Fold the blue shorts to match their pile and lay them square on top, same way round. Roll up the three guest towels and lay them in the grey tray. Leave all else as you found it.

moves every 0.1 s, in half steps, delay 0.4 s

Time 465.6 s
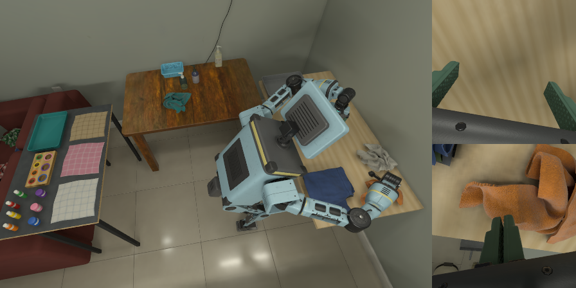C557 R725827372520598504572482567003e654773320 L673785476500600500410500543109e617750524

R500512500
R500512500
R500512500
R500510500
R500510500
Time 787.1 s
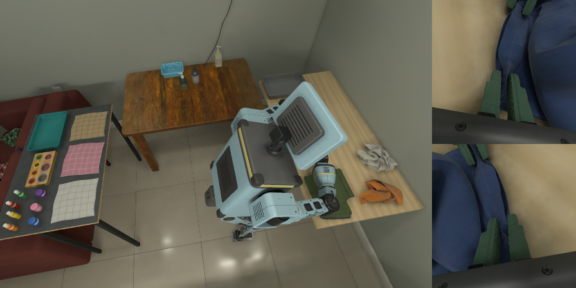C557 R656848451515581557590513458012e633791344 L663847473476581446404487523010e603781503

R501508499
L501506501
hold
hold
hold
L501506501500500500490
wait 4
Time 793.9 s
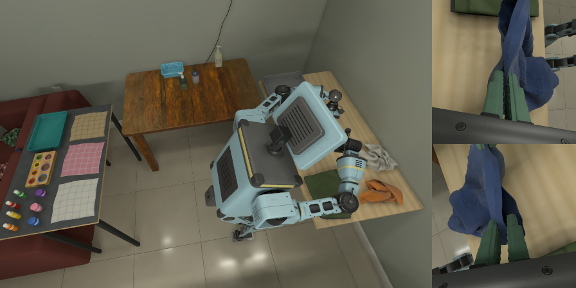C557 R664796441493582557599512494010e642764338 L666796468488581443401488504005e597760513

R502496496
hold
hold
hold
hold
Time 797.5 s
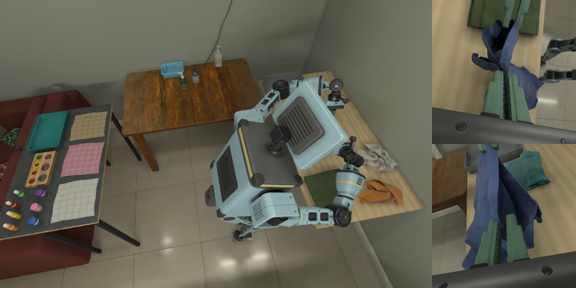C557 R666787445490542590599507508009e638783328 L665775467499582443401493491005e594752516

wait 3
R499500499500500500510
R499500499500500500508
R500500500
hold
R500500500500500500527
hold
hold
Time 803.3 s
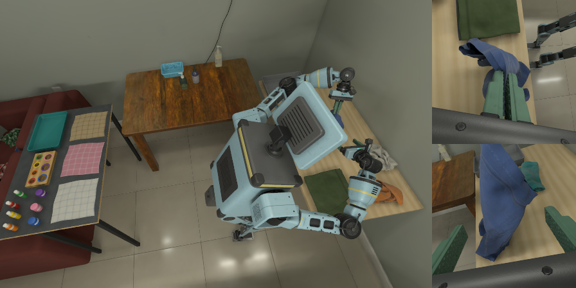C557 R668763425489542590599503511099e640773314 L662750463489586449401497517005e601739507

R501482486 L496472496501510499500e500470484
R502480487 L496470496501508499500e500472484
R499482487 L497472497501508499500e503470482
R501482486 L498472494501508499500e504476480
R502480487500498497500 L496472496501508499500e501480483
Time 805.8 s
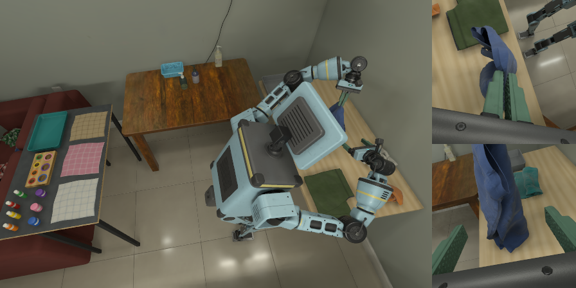C557 R669750415488542590599500513099e641765309 L660731460483588457407500537005e602717495

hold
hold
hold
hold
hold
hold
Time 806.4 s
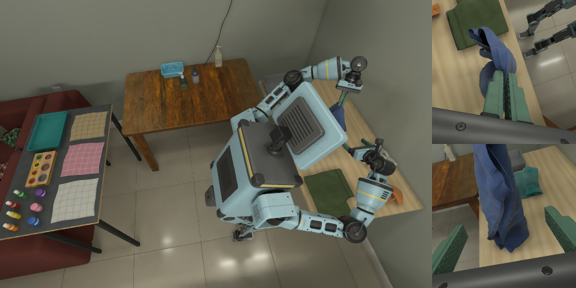C557 R669750415488542590599500513099e641765309 L660731460483588457407500537005e602717495

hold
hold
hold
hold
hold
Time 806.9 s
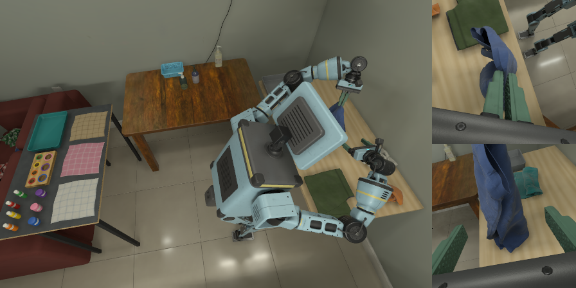C557 R669750415488542590599500513099e641765309 L660731460483588457407500537005e602717495

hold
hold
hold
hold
R504502507503496500500
R508504512506494500500
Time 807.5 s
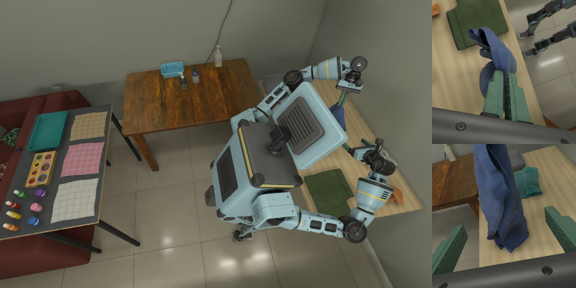C557 R669750415488542590599500513099e641765309 L660731460483588457407500537005e602717495

R508506515507494502500
R508506515507494502503
R508506515507494502500
R509506516507494502500
R507508517507494502500
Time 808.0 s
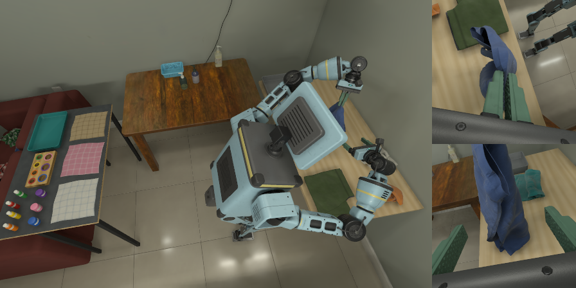C557 R670750417485540590599500516099e641766311 L660731460483588457407500537005e602717495

R506508519508492501500
R506506519508492501500
R506506519507492502500
R504506520508492503500
R503508521510492502503
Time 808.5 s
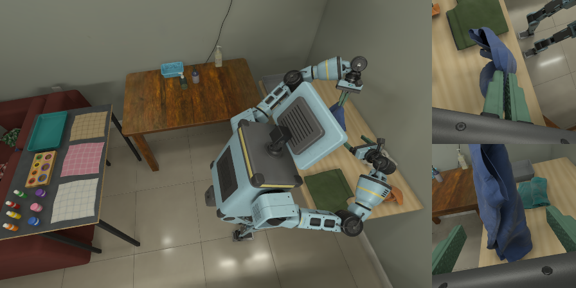C557 R672752422479533592597501522102e641770316 L660731460483588457407500537005e602717495

R501506523510490502500
R501504523510490502500
R499506523510490502500
R496508522510492502500
R497506524507496502500
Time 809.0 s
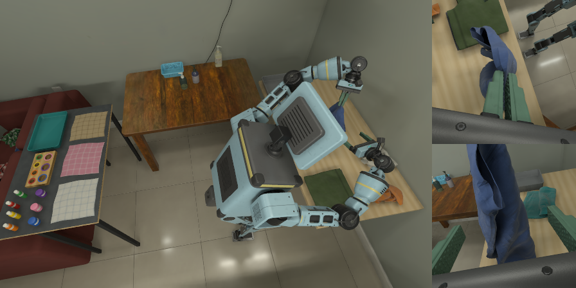C557 R673754427470525592595500530105e641772324 L660731460483588457407500537005e602717495

R494506524
R493506525
R491506526
R490506525
R490506525
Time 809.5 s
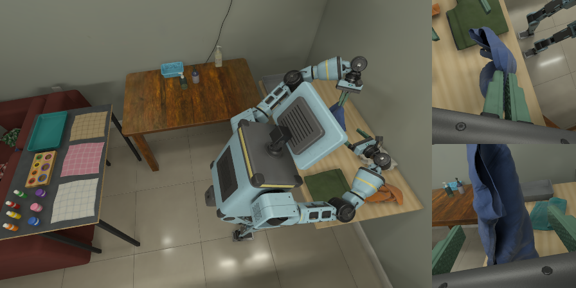C557 R672756434464517592593500537105e641774334 L660731460483588457407500537005e602717495

R488506526
R488506526
R488506526
R488504526
R487504525
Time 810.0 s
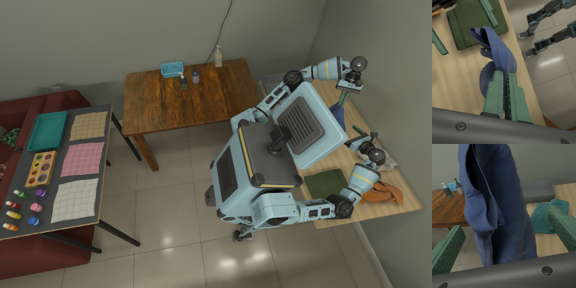C557 R670757441464517592593500537105e640775337 L660731460483588457407500537005e602717495

R489506523
R490506525500498500500
R490506525
R491504524
R491504524
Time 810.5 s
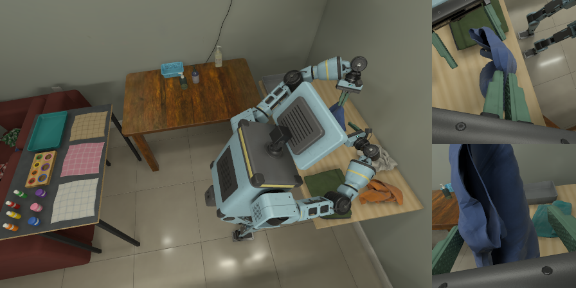C557 R667759448464517592593500537105e639775342 L660731460483588457407500537005e602717495

R490504522
R490504522
R492504521
R492504521
R492504521
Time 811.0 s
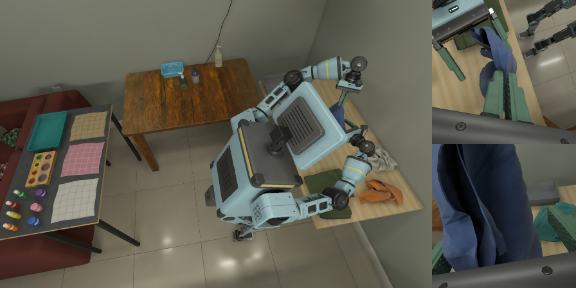C557 R664760455463517591593500538105e638775347 L660731460483588457407500537005e602717495

R493502519
R495502518
R492504518
R493504517
R495504515
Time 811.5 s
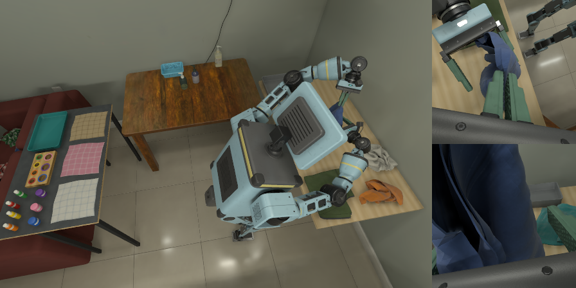C557 R662761460463517591593500538105e637774351 L660731460483588457407500537005e602717495

R493502514
R493502514
R497500508
hold
hold
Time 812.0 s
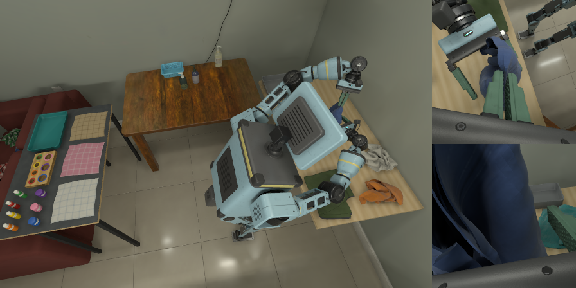C557 R660762465463517591593500538105e635774355 L660731460483588457407500537005e602717495

hold
hold
hold
hold
hold
hold
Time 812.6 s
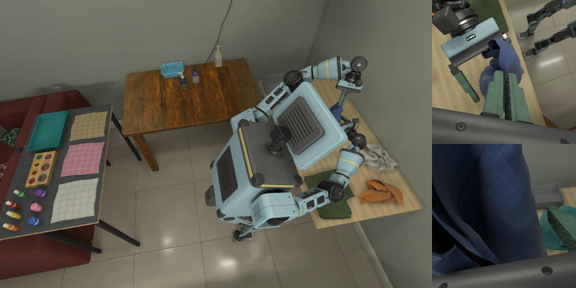C557 R659762467463517591593500538105e635773356 L660731460483588457407500537005e602717495

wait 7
R502500496500500500497
R502498490500500500493
R504496486
R504496483500500500495
R504496483
R504496483500502500496
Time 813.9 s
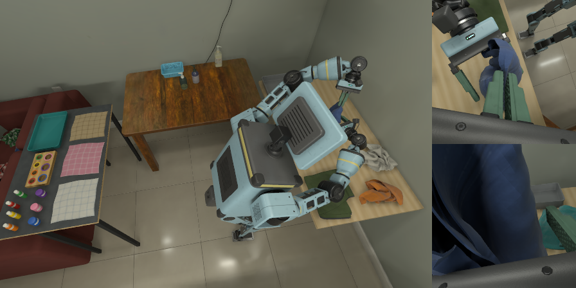C557 R659762466463517591593500538098e635774356 L660731460483588457407500537005e602717495

R504494480
R504496480500500500495
R504496480
R505496482500500500496
R504494483
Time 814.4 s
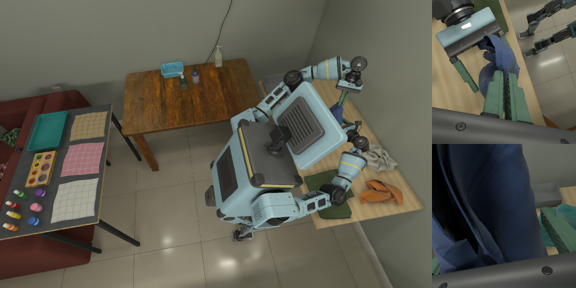C557 R661761461464517592593500537089e636775352 L660731460483588456407500537005e602717495

R504496483500500500497
R504498486
R502498487
hold
hold
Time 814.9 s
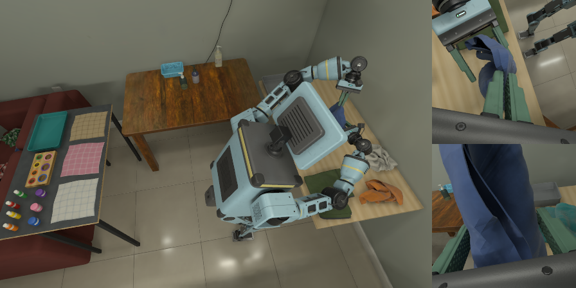C557 R662760456464517592593500537077e638775348 L660731460483588456407500537005e602717495

hold
hold
hold
hold
hold
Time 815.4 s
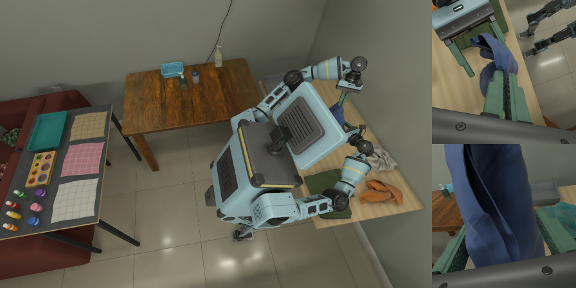C557 R662760454464517592593500537077e638776346 L660731460483588457407500537005e602717495

R500498500
hold
hold
hold
hold
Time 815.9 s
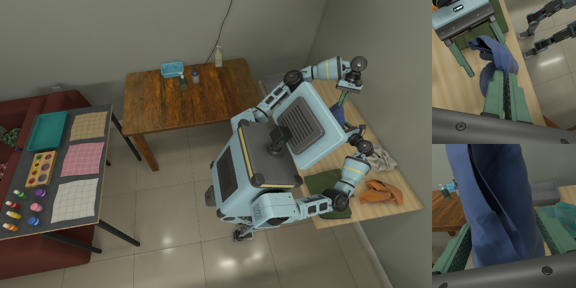C557 R662760454464517592593500537077e638776346 L660731460483588457407500537005e602717495

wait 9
R499500501500500500506
R498500507
R498498515499500501514
R497496521
R494496524500500500509
R496498525
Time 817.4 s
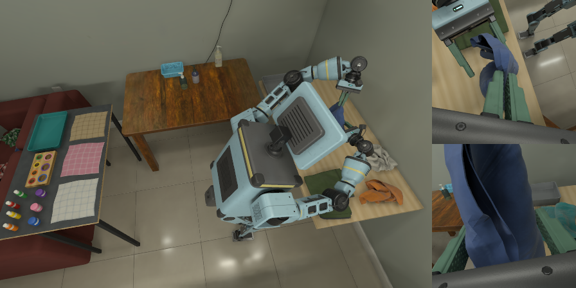C557 R662759454464517592593500537078e638775346 L660731460483588457407500537005e602717495

R496498525
R496498525
R494500527
R491500524
R490500522
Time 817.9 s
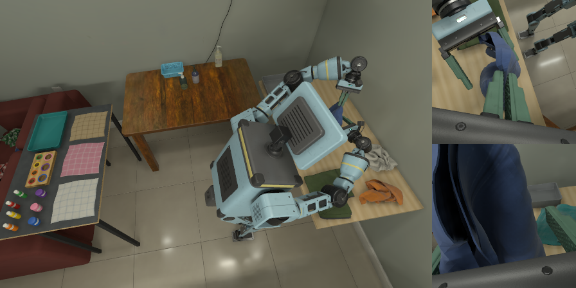C557 R661759460464517592593500537101e637773351 L660731460483588457407500537005e602717495

R489500518
R491500514
R494500508500498500500
hold
hold
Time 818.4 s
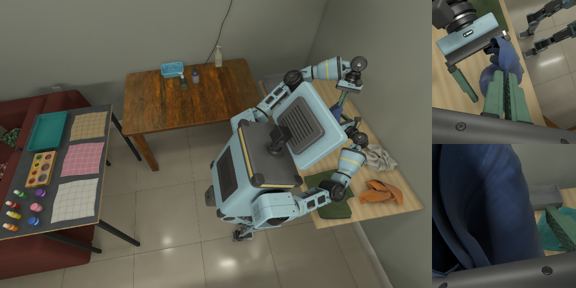C557 R659759467464517592593500537101e635771357 L660731460483588457407500537005e602717495

hold
hold
hold
hold
hold
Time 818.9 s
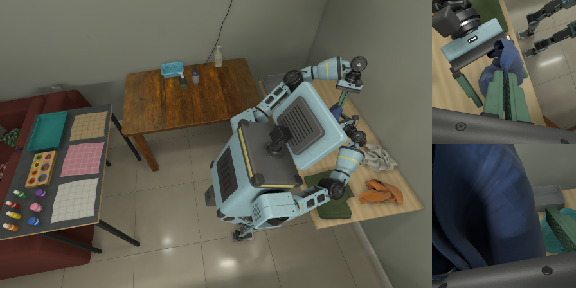C557 R658759469463517591593500538101e635771358 L660731460483588457407500537005e602717495

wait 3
R500500500500502500482
R500500500500502500465
hold
hold
R500500500
R500500500500500500490
R501500499500500500490
R501500499500500500497
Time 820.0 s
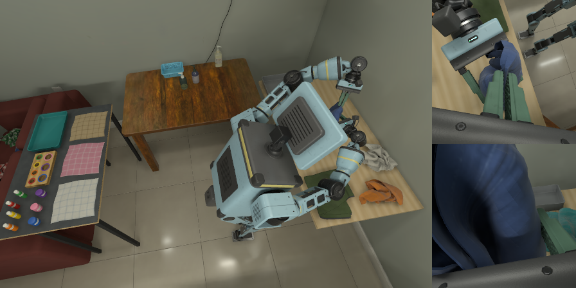C557 R658759468464517592593500537068e635771358 L660731460483588457407500537005e602717495

hold
hold
hold
R499500499500500500490
R500498497500500500490
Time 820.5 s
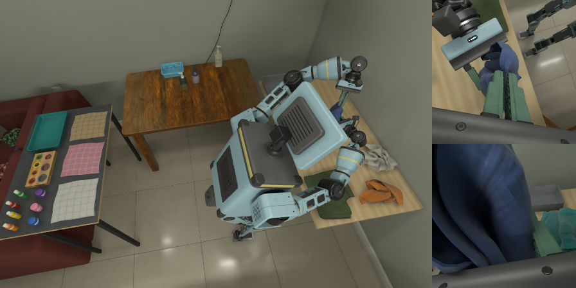C557 R658759468464517592593500537053e635771358 L660731460483588457407500537005e602717495

R502498496500500500490
R502498496500500500490
R500500494500500500490
R502498493
R502498493500500500492
R502498493
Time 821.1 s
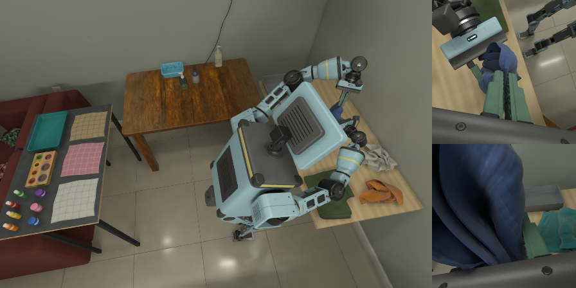C557 R658759468464517592593500537033e635771357 L660731460483588457407500537005e602717495

R503500495500500500496
R503498495
R502498493
hold
hold
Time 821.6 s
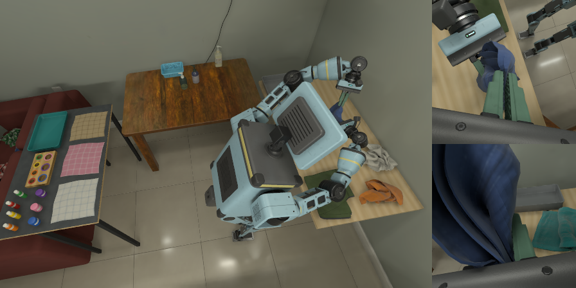C557 R659758466464518591593500537016e636771356 L660731460483588456407500537005e602717495

hold
hold
hold
hold
hold
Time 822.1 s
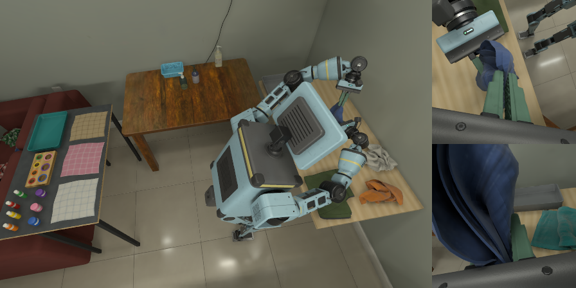C557 R659758465464518591593500537016e636772355 L660731460483588456407500537005e602717495

hold
R501498499501500499506
R501498499501500499507
R502500496
R502500493
R503500492
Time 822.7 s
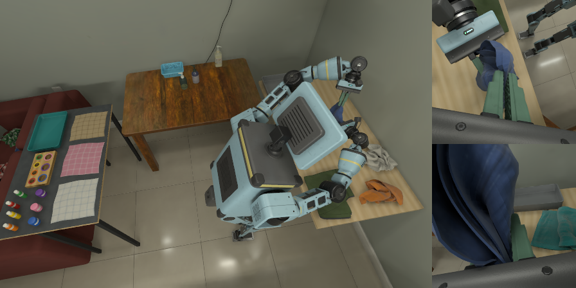C557 R659758465464518591593500537016e636772355 L660731460483588456407500537005e602717495

R504498489
R505498485
R507498483
R508500482
R507500481
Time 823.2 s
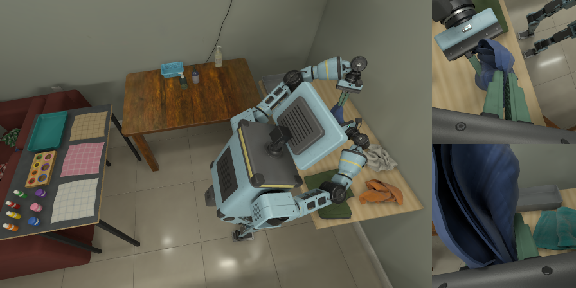C557 R660758463464517592593500537023e636772354 L660731460483588456407500537005e602717495

R507498481
R507498481
R507498481
R507498481
R507498481
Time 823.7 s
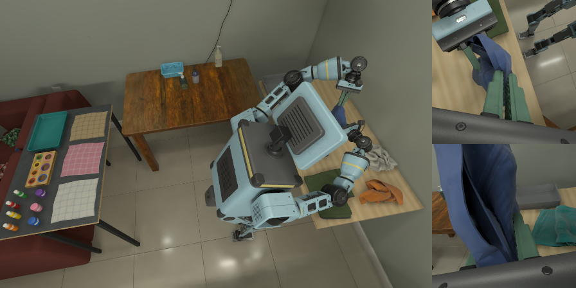C557 R662758459464517592593499537023e637773351 L660731460483588456407500537005e602717495

R507498483
R507498486
R505500488
R504500489
R503500492
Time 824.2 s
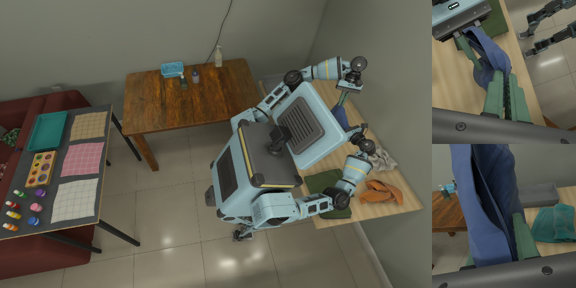C557 R664757453464517592593500537023e638773346 L660731460483588456407500537005e602717495

hold
R500500497
hold
hold
hold
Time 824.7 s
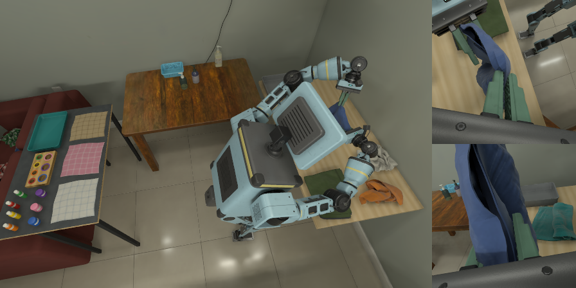C557 R665757451464517592593500537023e639774344 L660731460483588457407500537005e602717495

hold
hold
hold
hold
hold
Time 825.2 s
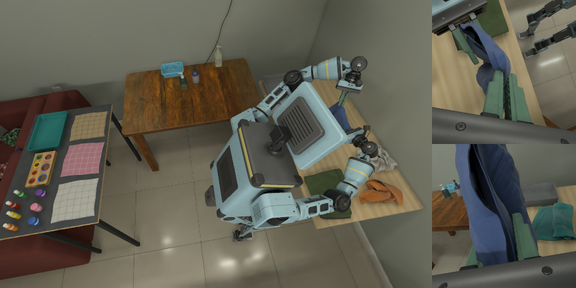C557 R665757451464517592593500537023e639774344 L660731460483588457407500537005e602717495

hold
hold
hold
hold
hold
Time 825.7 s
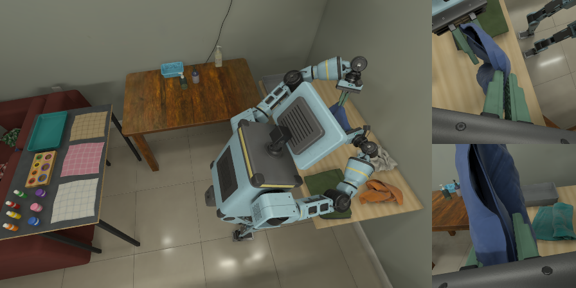C557 R665757451464517592593500537023e639774344 L660731460483588457407500537005e602717495

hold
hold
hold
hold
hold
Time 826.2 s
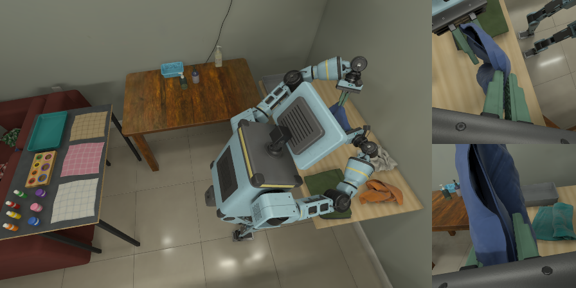C557 R665757451464517592593500537023e639774344 L660731460483588457407500537005e602717495

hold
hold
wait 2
R500500500500500500490
R500500500500500500490
R500500500500500500490
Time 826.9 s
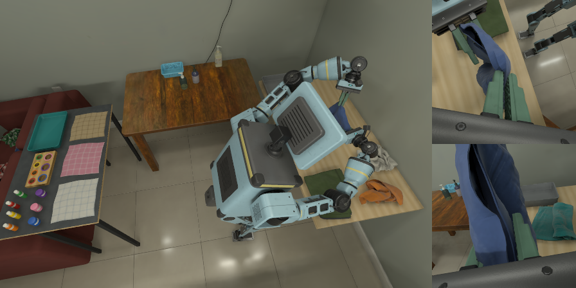C557 R665757451464517592593500537023e639774344 L660731460483588457407500537005e602717495

hold
hold
hold
R500500500500500500494
R500500500500500500494
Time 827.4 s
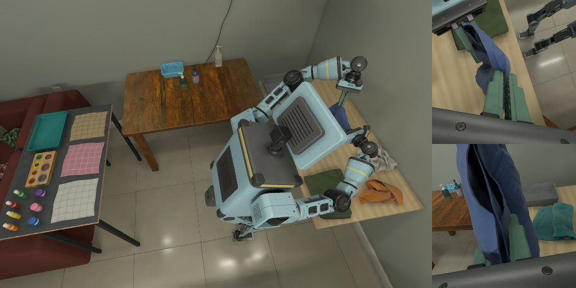C557 R665757451464517592593500537012e639774344 L660731460483588457407500537005e602717495

hold
hold
hold
hold
hold
hold
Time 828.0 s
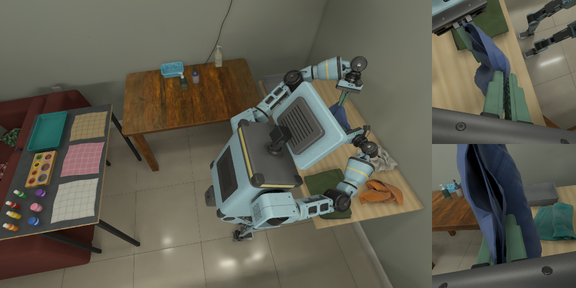C557 R665757451464517592593500537007e639774344 L660731460483588457407500537005e602717495

hold
hold
hold
hold
hold
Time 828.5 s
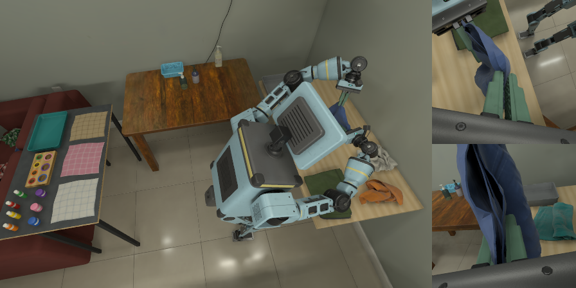C557 R665757451464517592593500537007e639774344 L660731460483588457407500537005e602717495

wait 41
R499496496497500500500 L499496499
R501492492493500498500 L500494497500496500500
R502490490492500497500 L500494497499494501500
R501492489492502497500 L500494497497494500500
R501490489492502497500 L500494497497494500500
R502490487492502497500 L500492497499494501500
R502488487492500497500 L500492497499492501500
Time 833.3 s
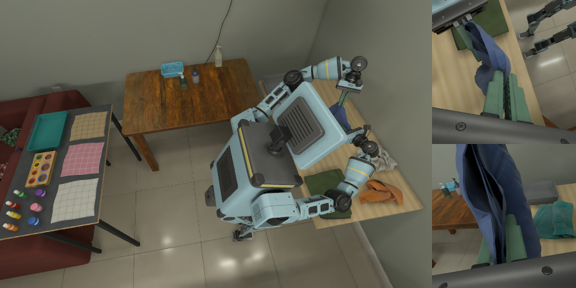C557 R665756450464520591593500537007e639772344 L660730459483588456407500536005e602717495

R501488486492500497500 L502494496499492499500
R501488486489502496500 L502492496499492499500
R501486486489502496500 L500492494499492501500
R500486484489502496500 L500492494499492501500
R501486483489502496500 L500492494497492500500
